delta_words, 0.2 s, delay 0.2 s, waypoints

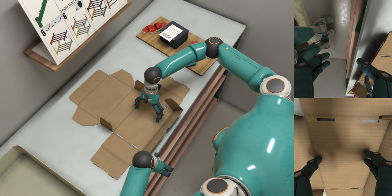R 7 1175 728, -8 98 -16, 85 -2 -53, 105, tips 0 -62 146, 12 60 146, -12 61 146. L 54 1135 450, 28 91 31, -81 5 59, 66, tips 0 43 145, 12 -41 147, -12 -40 147. Base. Camera 1195, 0 82 57, 100 0 0

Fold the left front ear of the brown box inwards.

R right 2 down 9 near 2 tipleft 1 open 3t500500501i500506500m500500500 L left 4 up 6 away 31 ccw 3 open 1t500500500m500500500 B500500500
